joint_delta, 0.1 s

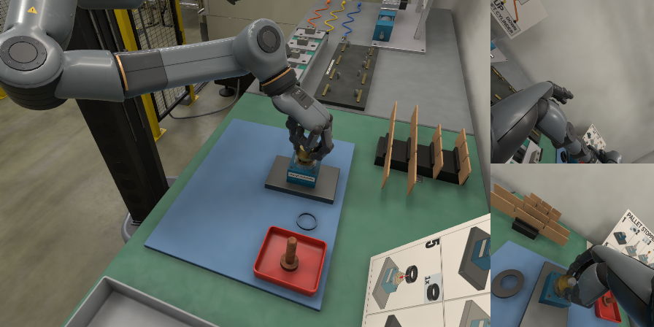R joints -2 63 -22 119 19 -70 73, 512 -375 970, 0 0 -100, 87 -49 1, 22, tips 16 28 123, 25 66 125, 6 68 125, -14 43 56. L joints -29 64 -11 120 4 37 137, 424 214 1154, 4 -99 16, -100 -4 0, 96, tips 17 13 122, 29 -106 124, 6 -107 125, -18 -107 121. Torso joints 780. Base. Camera 445 -858 1379, -9 72 -69, 99 10 -3

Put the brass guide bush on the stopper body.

R500495494493493506501485t502516496i499491498m500489496r500500500 L499500501500500501500500 B500500500
